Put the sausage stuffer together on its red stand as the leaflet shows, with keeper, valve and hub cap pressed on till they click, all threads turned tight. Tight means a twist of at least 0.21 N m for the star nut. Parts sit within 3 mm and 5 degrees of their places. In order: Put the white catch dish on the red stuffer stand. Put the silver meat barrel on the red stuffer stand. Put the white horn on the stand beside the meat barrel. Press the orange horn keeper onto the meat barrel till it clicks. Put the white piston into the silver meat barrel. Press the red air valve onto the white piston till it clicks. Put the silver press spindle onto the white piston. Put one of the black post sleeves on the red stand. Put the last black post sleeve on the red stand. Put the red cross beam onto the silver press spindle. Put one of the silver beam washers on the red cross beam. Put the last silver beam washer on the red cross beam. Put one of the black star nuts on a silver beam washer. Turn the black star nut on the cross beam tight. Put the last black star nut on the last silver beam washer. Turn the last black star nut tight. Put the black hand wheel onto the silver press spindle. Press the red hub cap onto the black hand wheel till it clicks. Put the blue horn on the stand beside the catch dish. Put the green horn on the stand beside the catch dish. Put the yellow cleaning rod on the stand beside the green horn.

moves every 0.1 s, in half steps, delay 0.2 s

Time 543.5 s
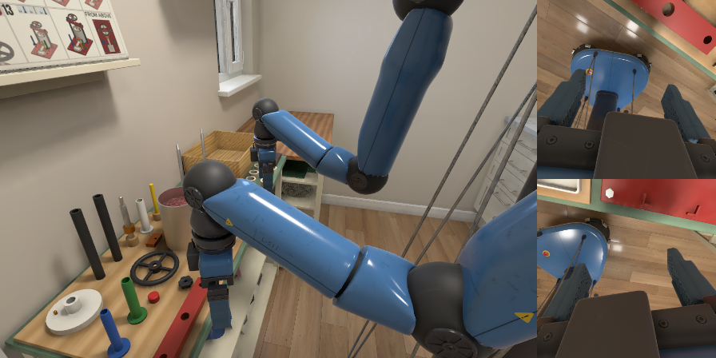C528 R497607443500600500486500599094e558573396 L479607336500600500486500599094e548565300

hold
B500498497
B501493488
B502487475
B503481463
R499504508 B504475453
B505469443
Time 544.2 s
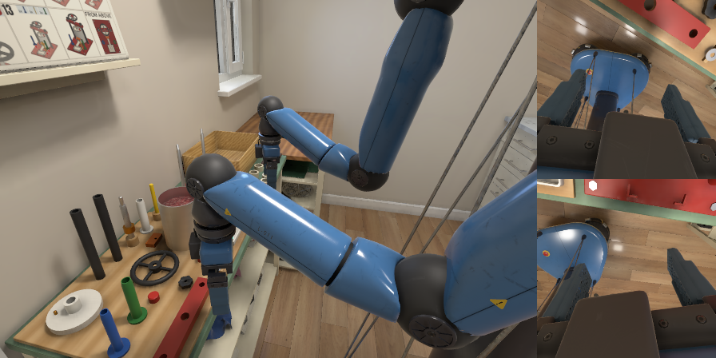C528 R502606450500600501491499600094e559573400 L478607345500600501491499600094e546565304

B505465435
B504463430
B504461426
B504460424
B505460424
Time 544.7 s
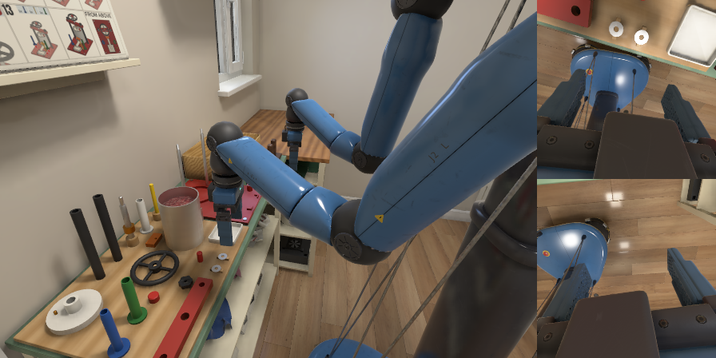C528 R527607488500600500515500599094e570573423 L478607391500600500515500599094e536565333

B505461426
B504463431
B504467438
B504471446
B504477455
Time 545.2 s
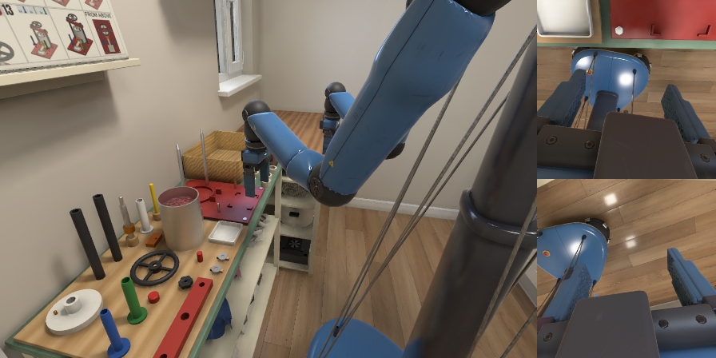C528 R566607522500600500541500591094e590573448 L493607442500600500541500591094e532565371

B503483466
B502489478
B501495491
hold
hold
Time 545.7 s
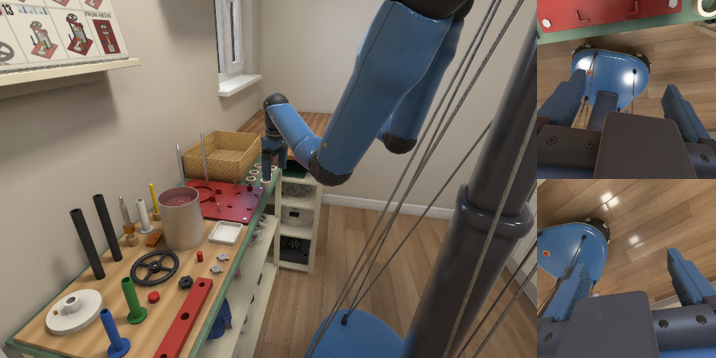C528 R589607534500600500553500585094e604573459 L505607464500600500553500585094e535565391

hold
hold
hold
L488506485
L472514465500502500500
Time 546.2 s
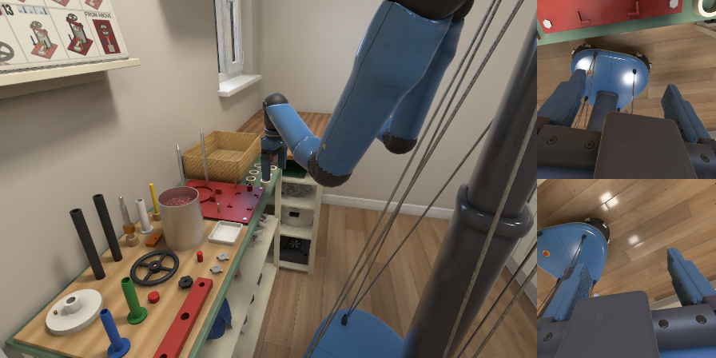C528 R588607533500600500553500585094e604573459 L505607463500600500553500585094e535565391

L456522445500508500500
L445526430500516500500
L438530421500532500500
L434532419500550500500
L441528427500562500500
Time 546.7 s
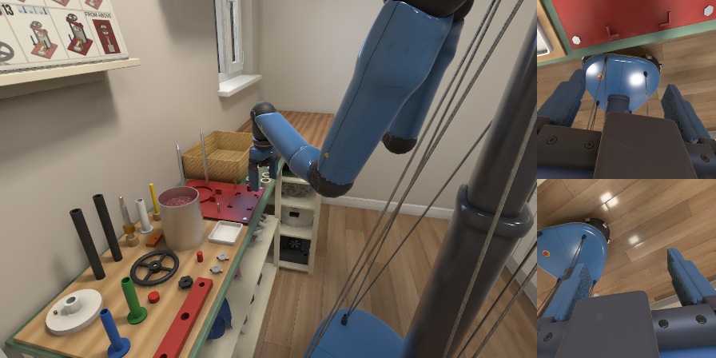C528 R588607533500600500553500585094e604573459 L494612450500600500561500579094e534568384

L450522440500566502500
L457520447500568502500
L461518452500568502500
L463516454498564502500
L466516456498560502500
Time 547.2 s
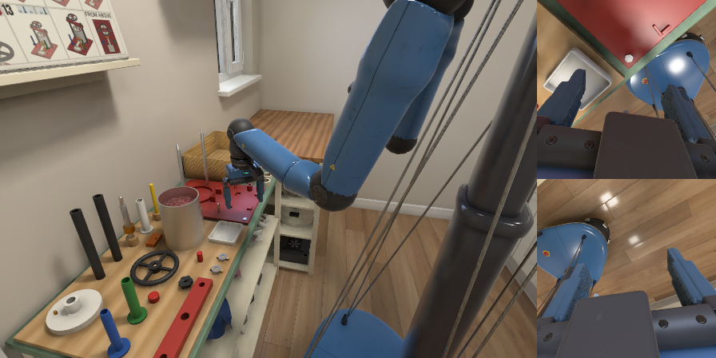C528 R588607533500600500553500585094e604573459 L480619433500600501595499531094e533570374

L468516460500550500500
L470514463500540500500
L473514469500530500500
L480514476500520502500
L489506487500510502500
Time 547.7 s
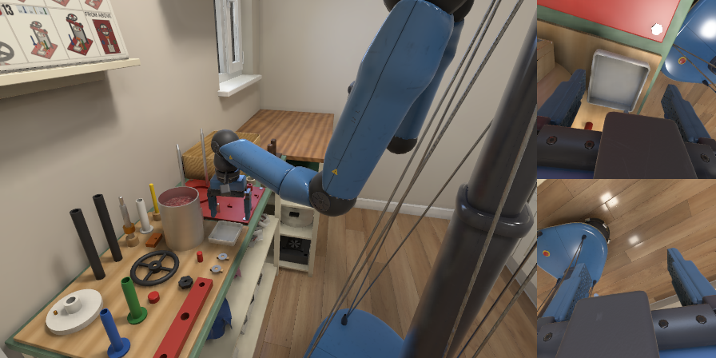C528 R588607533500600500553500585094e604573459 L471623421500600500599500484094e532571371

hold
hold
L500500500
L500502500
L498514500
L498526498
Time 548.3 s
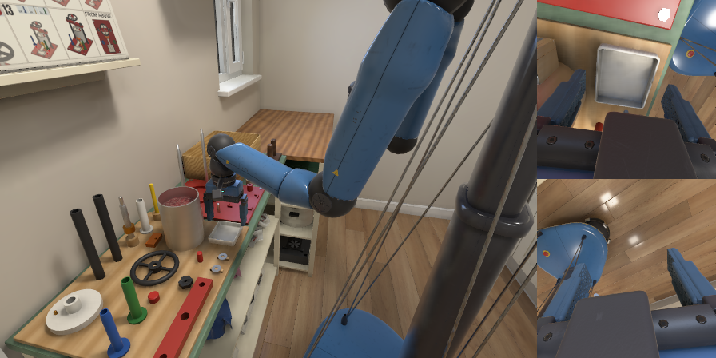C528 R588607533500600500553500585094e604573459 L469625419500600500597500477094e532571370

L498534498500498500500
L500538500
L500532500
L500522500
L500510500
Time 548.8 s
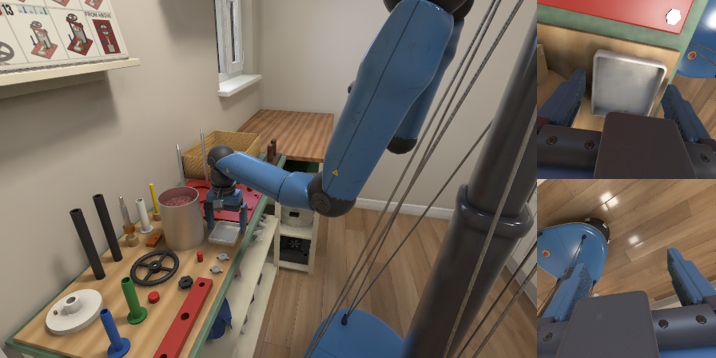C528 R588607533500600500553500585094e604573459 L468633419500600500598500478094e532571370

L502504500500500500460
L502500500500500500460
L500500498500500500460
L500498500500500500460
L500500500500500500490
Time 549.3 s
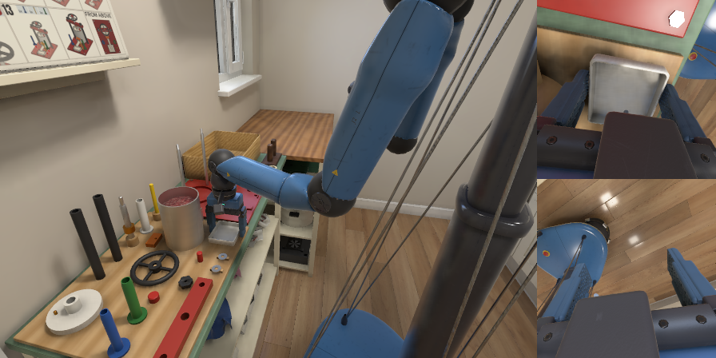C528 R588607533500600500553500585094e604573459 L469635419500600500598500478080e532571370

L500500500500500500490
L500496500500500500490
L500480500
L502466502
L508468521
L516480542
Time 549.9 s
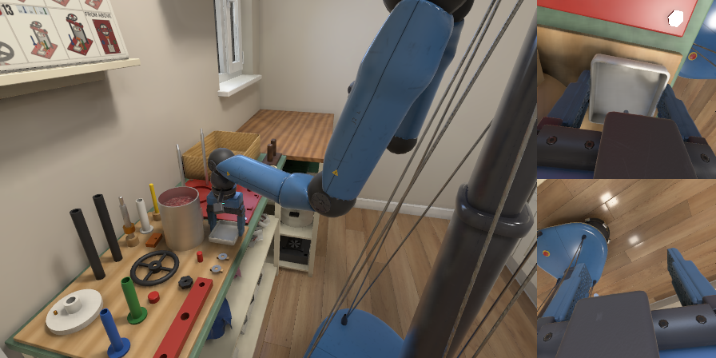C528 R588607533500600500553500585094e604573459 L468634419500600500598500478079e532571370

L521490567
L525496583
L526496599
L523496607
L517496602500502500500
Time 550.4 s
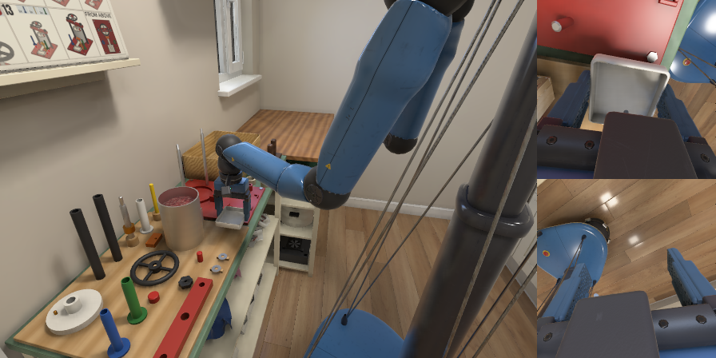C528 R588607533500600500553500585094e604573459 L473629432500600500598500478079e530569376

L514496594
L510498579
L503500565
L501502548
L500502534502500500500
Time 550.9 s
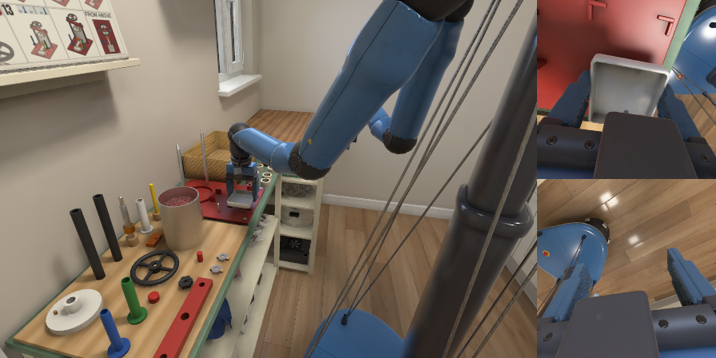C528 R588607533500600500553500585094e604573459 L478628459500600499597500478079e523561394

L500500516
hold
hold
L500500500
L500500500
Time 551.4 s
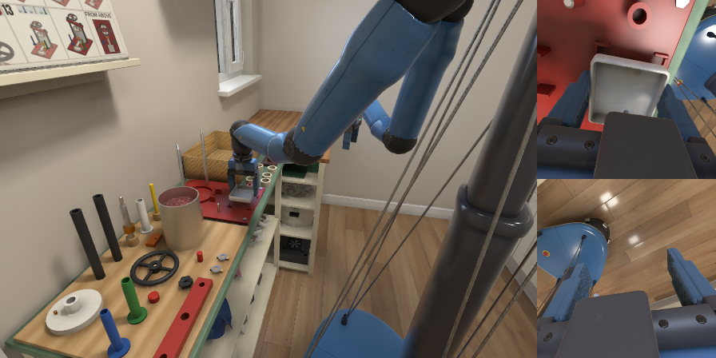C528 R588607533500600500553500585094e604573459 L478629467500600500597500477079e521557401

hold
L500504500
L500508500
L500510500
L500510500
L500510500
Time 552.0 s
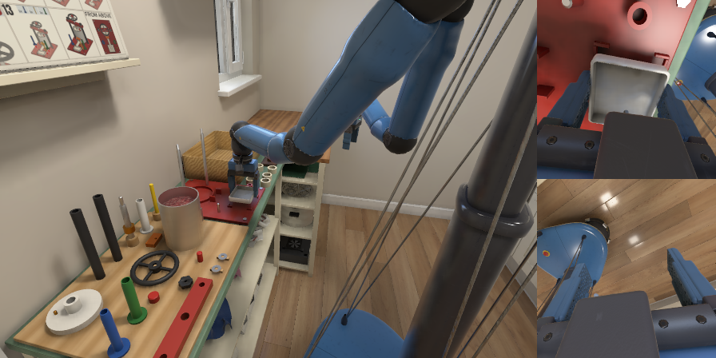C528 R588607533500600500553500585094e604573459 L478630467500600500597500477079e520556401

L500510500
L500510500
L502512500
L500510500
L500510500
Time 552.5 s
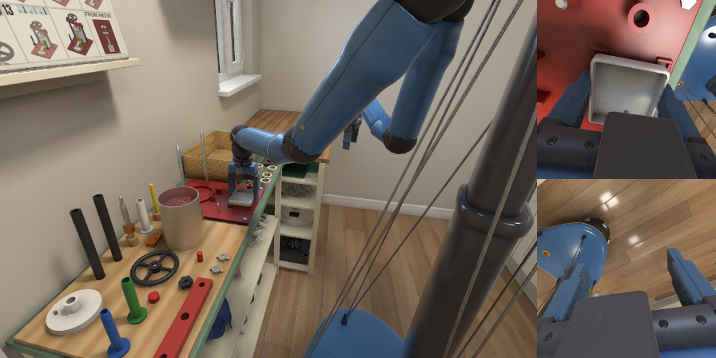C528 R588607533500600500553500585094e604573459 L478633467500600500597500477079e520556402

L500508500
hold
hold
L500502498500500498515
hold
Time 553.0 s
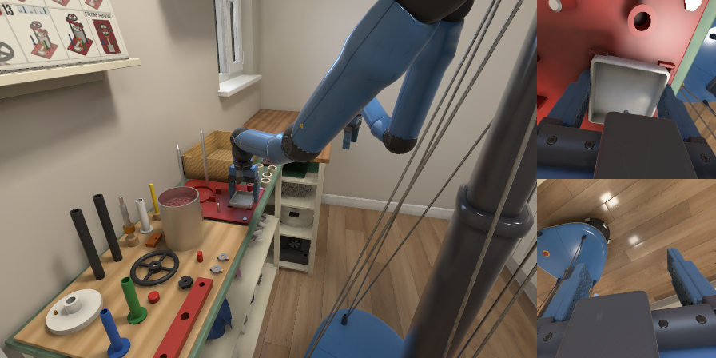C528 R588607533500600500553500585094e604573459 L478635467500600500597500477079e520555402

L500502498500500500500
hold
L500498500
L500482500
L500462500500500500460
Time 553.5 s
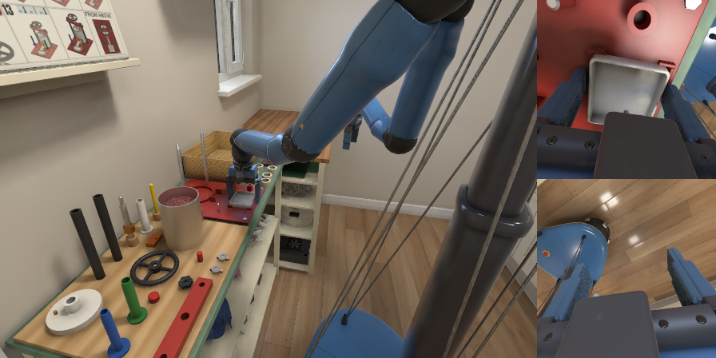C528 R588607533500600500553500585094e604573459 L478636467500600500597500477094e520555402

L494452499510500505460
L487450495521500514460
L474442483530500521500
L459430469537500526500
L444420456539494530460
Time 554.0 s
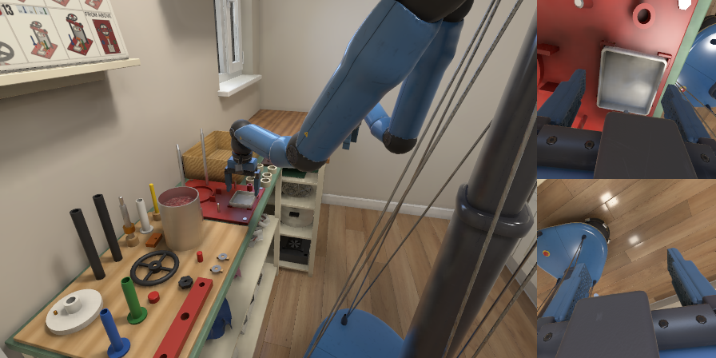C528 R588607533500600500553500585094e604573459 L476626467495600508597507478094e523560396

L435416447541488533460
L435424445538472522472
L441436447534452506500
L449450452527442491500
L456462457522438482500
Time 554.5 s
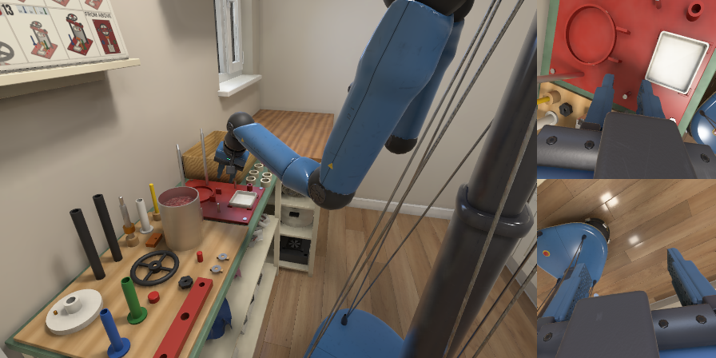C528 R588607533500600500553500585094e604573459 L462605455469587539593536496024e533570374

L462470460517438476500
L468476460513440471500
L472480461509440469500
L474482463504440466500
L476486461500440464500
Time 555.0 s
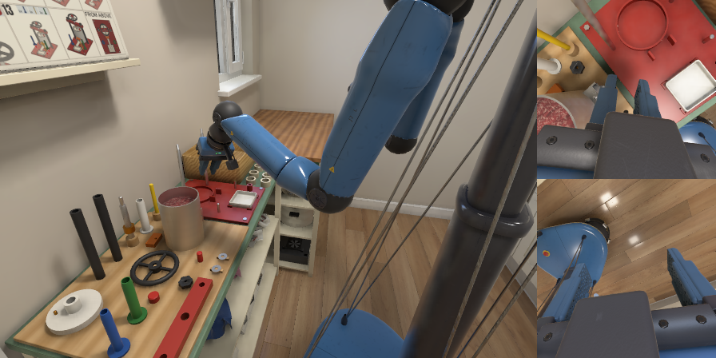C528 R588607533500600500553500585094e604573459 L450595443462586535583515553024e530570373

L476490461496442463500
L476496461490448465500
L478500461487454466500
L480504464487462470500
L485508468487470474500
